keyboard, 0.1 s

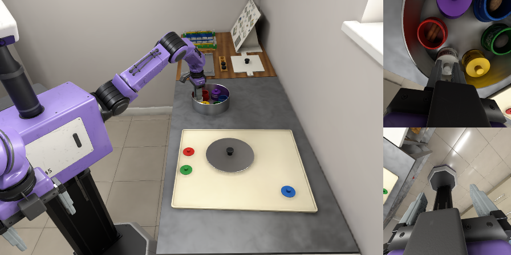R -327 488 292, 0 100 0, -67 0 -74, 94. L -10 799 1217, 0 100 0, 40 0 -92, 24. Base. Camera 857, -4 64 77, 100 6 0

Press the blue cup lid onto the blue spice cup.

L> r13 w1
